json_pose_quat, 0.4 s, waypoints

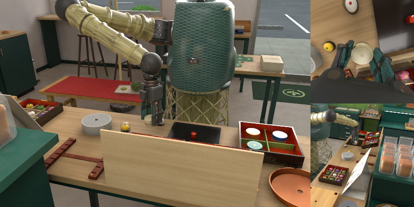R 605 -104 941, -1 -1 -100, 54 84 -1, 55. Base. Camera 1548 201 1460, -87 -27 -42, -29 96 -1
{"arm": {"position": [0.605, -0.104, 0.941], "rotation": [0.004, -0.281, -0.960, 0.006], "gripper": 0.055}, "base": [0.000, 0.000, 0.000]}

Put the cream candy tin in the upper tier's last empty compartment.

{"arm": {"position": [0.596, 0.042, 0.943], "rotation": [0.004, -0.203, -0.979, 0.002], "gripper": 0.050}}
